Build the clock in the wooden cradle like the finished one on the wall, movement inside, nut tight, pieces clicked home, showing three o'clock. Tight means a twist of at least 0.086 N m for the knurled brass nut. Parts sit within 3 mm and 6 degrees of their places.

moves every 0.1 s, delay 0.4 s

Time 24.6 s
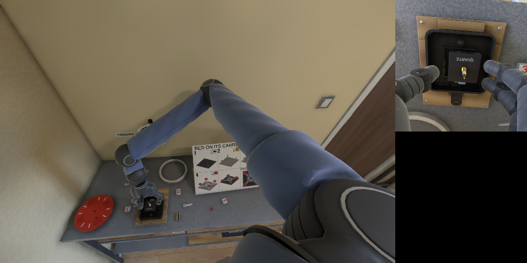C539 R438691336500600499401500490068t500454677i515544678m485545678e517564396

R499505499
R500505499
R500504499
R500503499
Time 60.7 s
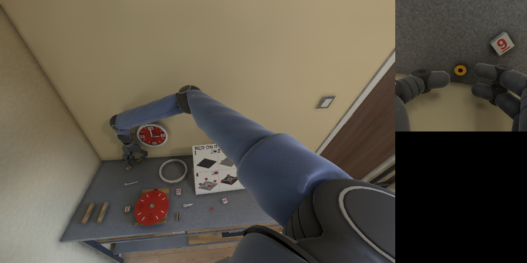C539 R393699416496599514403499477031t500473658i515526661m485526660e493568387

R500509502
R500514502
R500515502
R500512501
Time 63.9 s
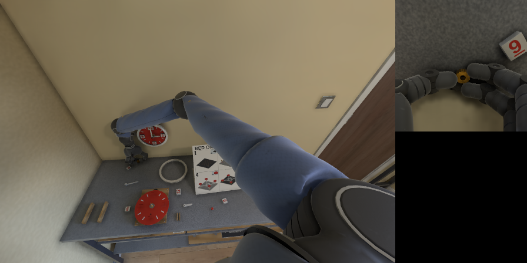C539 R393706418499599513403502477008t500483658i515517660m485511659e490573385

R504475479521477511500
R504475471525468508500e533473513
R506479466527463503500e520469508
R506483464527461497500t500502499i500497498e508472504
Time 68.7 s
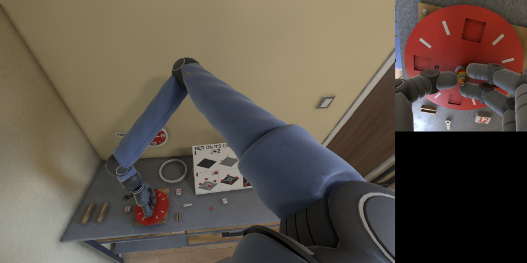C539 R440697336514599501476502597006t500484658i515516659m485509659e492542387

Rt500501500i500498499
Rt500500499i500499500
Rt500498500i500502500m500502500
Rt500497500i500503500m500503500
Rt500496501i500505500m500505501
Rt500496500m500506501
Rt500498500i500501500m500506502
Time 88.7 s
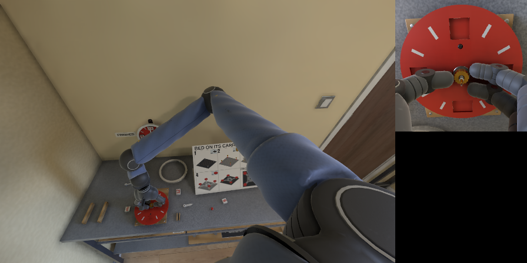C539 R439699337500600500400500492020t500478659i515521660m485520660e519571396

R500499499500455500500
R500499499500453500500
R499498499500451500500e493486499
R499499498500450500500
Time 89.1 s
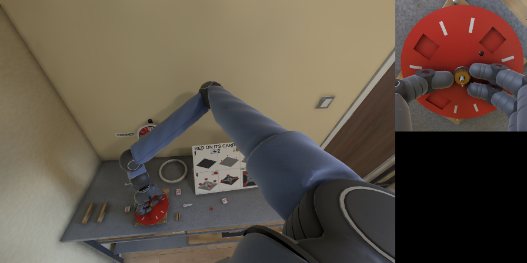C539 R439699337500600500430500429020t500478659i515521660m485520660e516566396

R499499498500451500500
R499499498500451500500e491485498
R499499499500451500500
R499498499500450500500
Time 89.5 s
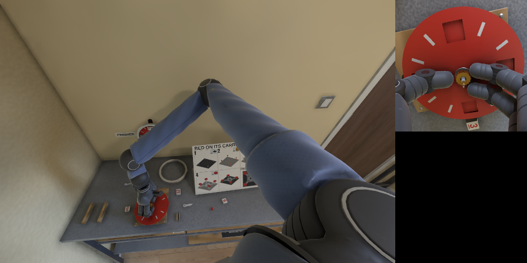C539 R439699337500600500483500401020t500478659i515521660m485520660e514562395

R500499498500451500500e491486498
R500498499500450500500
R499498498500451500500
R499498498500451500500e492486497
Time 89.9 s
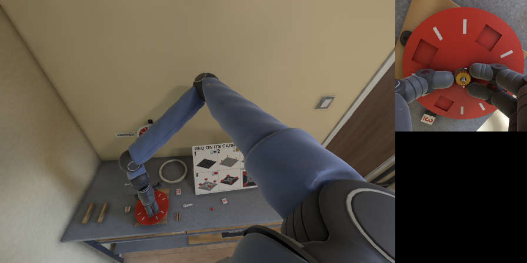C539 R439699337500600500554500416020t500478659i515521660m485520660e510556394

R500499498500451500500e490484496
R500499498500451500500
R500499499500450500500e489484495
R500500498500450500500
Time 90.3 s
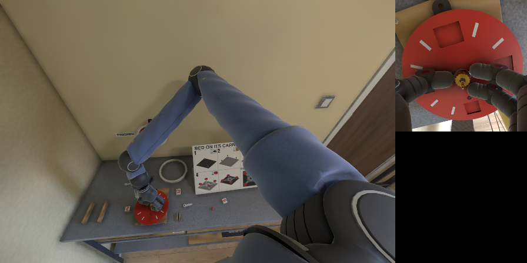C539 R439698337500600500598500482020t500478659i515521660m485520660e506549393

R500498499500451500500
R500499499500451500500e490484495
R500499499500451500500
R500499498500450500500
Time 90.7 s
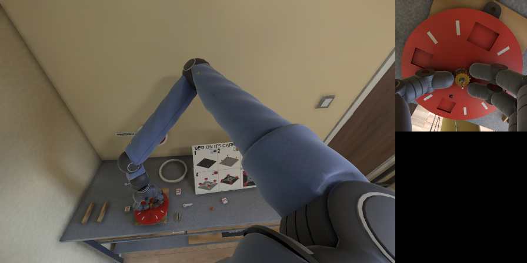C539 R439698336500600500589500545020t500478659i515521660m485520660e500542391

R500499498500450500500e489484493
R500498499500452500500
R500498499500459500500e504501502
R500499499500468500500
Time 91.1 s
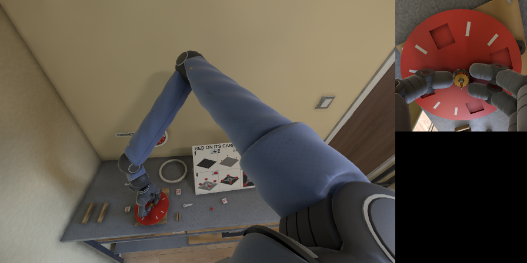C539 R439699336500600500536500593020t500478659i515521660m485520660e495536388

R501499500500482500500
R500499499
R499499498
hold
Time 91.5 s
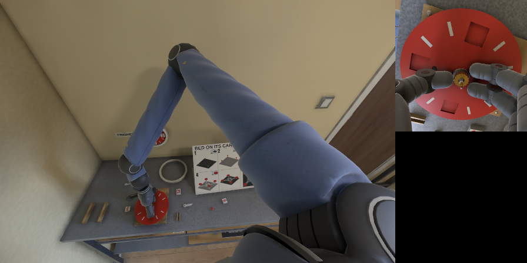C539 R439699336500600500460500592020t500478659i515521660m485520660e492531386

R499499499500500500500t500504500i500495500m500496500
R500499499t500505500m500495500
Rt500499500i500495500m500495500
Rt500498500i500494500m500495500
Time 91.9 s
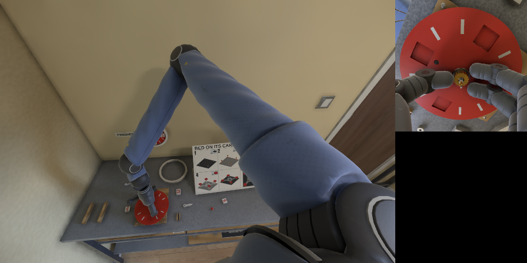C539 R439699336500600500446500584020t500478659i515521660m485520660e491531386

Ri500494500m500495500
Ri500494500m500495500
Rt500501500i500499500m500499500
Rt500505498i500499498m500498498
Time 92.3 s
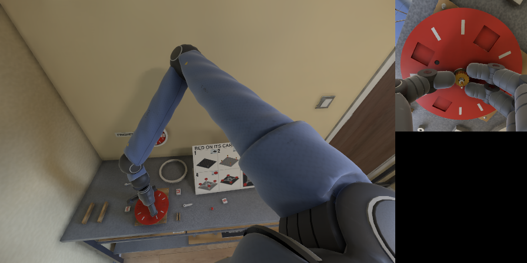C539 R439699336500600500446500584014t500480659i515516660m485516660e492531386

Rt500508496i500497497m500496497
Rt500509495i500494496m500494496
Rt500507496
Rt500508497i500494498m500493497
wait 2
R499498499500502500500
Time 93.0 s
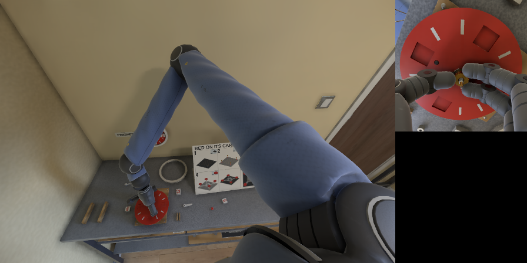C539 R439699336500600500446500584008t500481658i515511660m485512660e492531386

R499499499500512500500
R500499498500524500500e518522511
R501499499500535500500e528532516
R501499499500543500500
R500499499500546500500
R498499499500548499500
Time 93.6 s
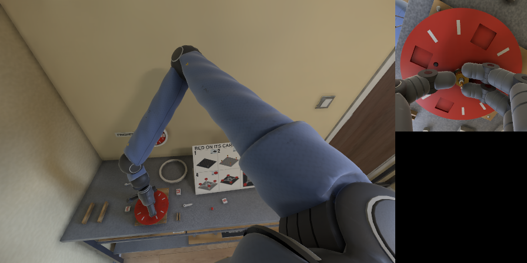C539 R439699336500600500452500588007t500481658i515510660m485512660e492532386

R498499499501549499500
R499499499501549500500e510516504
R500499499501549500500
R500499499500550500500
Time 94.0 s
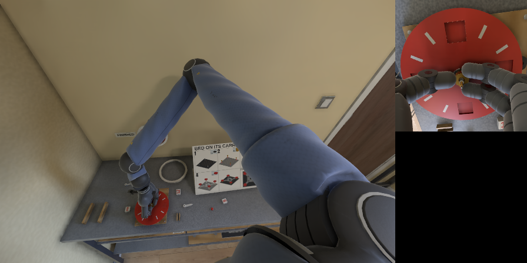C539 R439699336500600499518501598007t500482658i515510660m485512660e501543391

R500499499500550500500
R500499499500550500500e511515503
R499499499500550500500
R499498499501549500500
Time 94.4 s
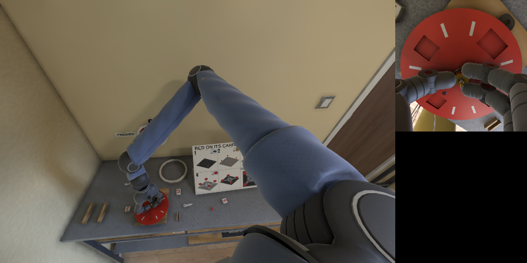C539 R439699336500600500573500568007t500482658i515510660m485512660e506550393

R500498500501549500500
R500499500500549500500e509514501
R500499500500550500500
R500499499500550500500
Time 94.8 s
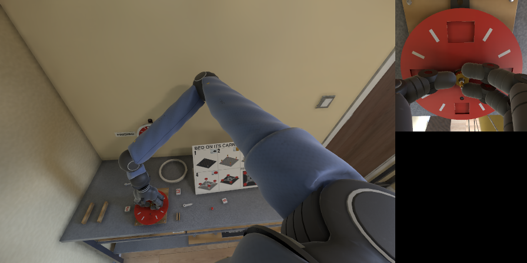C539 R439698336500600499600500491007t500482658i515510660m485512660e510556395

R500499500500549500500e508514500
R500499500500547500500e503503500
R500498499500545500500t500508497i500493497m500491496
R500498499500545500500e507508501
